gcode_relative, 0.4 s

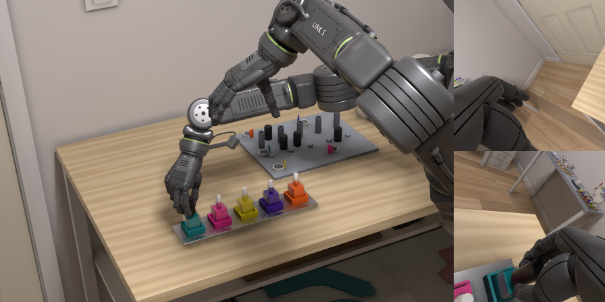R 633 51 71, 0 0 -100, 13 99 0, 14, tips 12 26 104, 20 54 105, 5 51 105, -8 34 53, -17 33 48. L 433 218 412, 0 0 -100, -93 -38 0, 81, tips 13 10 103, 18 -89 104, 3 -90 105, -11 -90 102, -24 -88 86. Base. Camera 34 1256 993, 33 -80 -51, -93 -36 -4

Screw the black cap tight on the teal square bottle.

T1 G91 G1 X-2.6 Y-1.2 Z-0.6 A0.2 B0.0 C-33.5 S0.4
T1 M100 (thumb) 0.7 5.8 -1.1
T1 M100 (index) -0.5 -4.7 -1.2
T1 M100 (middle) 0.2 -1.9 -0.9
T1 M100 (ring) 0.1 0.3 -2.3
T1 M100 (little) -0.4 0.1 -2.7
T2 G91 G1 X0.0 Y-0.7 Z0.1
